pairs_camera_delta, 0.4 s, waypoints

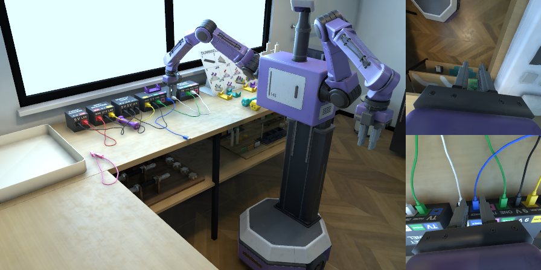R -185 -236 2087, -4 88 48, -70 32 -64, 30. L 519 26 1124, 0 89 45, 64 35 -69, 24. Base. Camera 801, 0 -89 -45

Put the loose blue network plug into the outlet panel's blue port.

R: position x=+19 y=+18 z=-44 rotation rx=-0.3 ry=-29.6 rz=-15.2 | L: position x=+0 y=-1 z=+0 | base forward=+0 left=+0 turn_left=+0.0
